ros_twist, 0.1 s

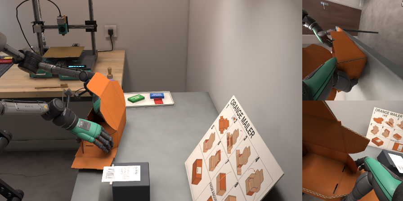R 532 -136 914, 7 40 -91, 98 -18 0, 96, tips 15 -18 120, 20 102 125, 4 102 126, -12 97 121, -28 97 105. L 580 114 880, 70 -5 -71, 13 99 6, 3, tips 15 -33 124, 19 -52 124, 2 -51 126, -12 -50 120, -28 -50 109. Base. Camera 691 -1222 1571, 4 91 -41, 100 -4 -1

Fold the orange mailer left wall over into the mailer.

right_twist: {linear: {x: 0.000, y: 0.000, z: 0.000}, angular: {x: 0.00, y: 0.00, z: 0.00}}
right_gripper: {position: 0.096}
right_thumb: {thumb_x: 0.000, thumb_y: 0.000, thumb_z: 0.000}
right_index: {index_x: 0.000, index_y: 0.000, index_z: 0.000}
right_middle: {middle_x: 0.000, middle_y: 0.000, middle_z: 0.000}
right_ring: {ring_x: 0.000, ring_y: 0.000, ring_z: 0.000}
right_little: {little_x: 0.000, little_y: 0.000, little_z: 0.000}
left_twist: {linear: {x: -0.006, y: -0.001, z: -0.033}, angular: {x: -0.03, y: -0.17, z: -0.02}}
left_gripper: {position: 0.000}
left_thumb: {thumb_x: 0.000, thumb_y: 0.000, thumb_z: 0.000}
left_index: {index_x: 0.000, index_y: 0.000, index_z: 0.000}
left_middle: {middle_x: 0.000, middle_y: 0.000, middle_z: 0.000}
left_ring: {ring_x: 0.005, ring_y: 0.013, ring_z: -0.008}
left_little: {little_x: 0.000, little_y: 0.000, little_z: 0.000}
cmd_vel: {linear: {x: 0.000, y: 0.000}, angular: {z: 0.00}}
